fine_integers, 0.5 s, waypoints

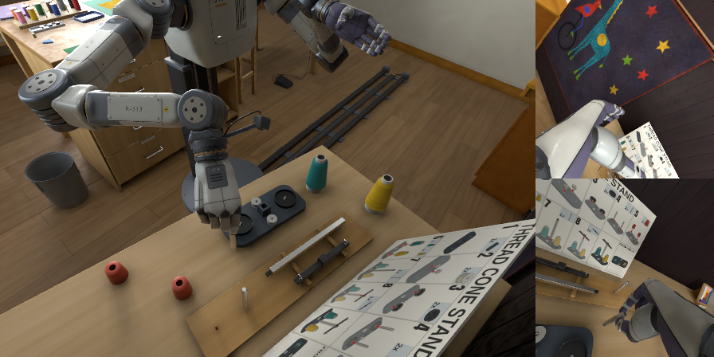R 577 -452 121, 7 -5 -100, 82 -56 8, 1, tips 15 35 124, 16 56 125, 6 45 63, -10 42 56, -22 42 51. L 544 23 348, 62 -78 -2, -76 -61 22, 96, tips 15 12 123, 21 -106 124, 4 -106 125, -13 -107 122, -28 -104 102. Base. Camera 837 -660 601, -44 53 -73, 76 65 2
57731,-45238,12103,27119,14343,571,93,1486,3466,12382,1614,5604,12514,640,4514,6265,-1037,4223,5633,-2198,4189,5116,54390,2282,34817,17276,-6078,15176,9600,1503,1196,12309,2111,-10564,12424,399,-10618,12530,-1257,-10691,12154,-2816,-10436,10223,0,0,0

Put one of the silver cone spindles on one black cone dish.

53777,-39138,11103,26963,14846,513,0,1624,4822,11931,1822,4375,12063,636,4518,6260,-1054,4237,5601,-2133,4113,5080,54408,2326,34840,17272,-6064,15178,9600,1502,1195,12310,2111,-10563,12425,399,-10616,12531,-1257,-10692,12154,-2816,-10435,10223,-6,66,1
